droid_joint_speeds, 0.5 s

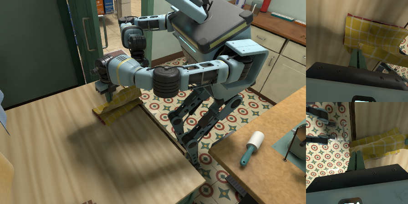R joints 107 31 -82 122 80 -87 -25, 406 -56 313, 6 18 -98, 90 41 13, 2. L joints 120 8 -100 70 95 -79 -6, 579 13 290, 2 -3 -100, -92 -39 -1, 3. Torso joints 390. Base. Camera 670 791 974, -29 -68 -68, -93 36 4

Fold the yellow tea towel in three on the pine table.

[-0.02, -0.04, -0.01, -0.01, -0.02, 0.01, 0.04, 0.97, -0.01, 0.02, -0.01, 0.02, -0.01, -0.02, 0.00, 0.95, 0.000, 0.000, 0.000, 0.000]
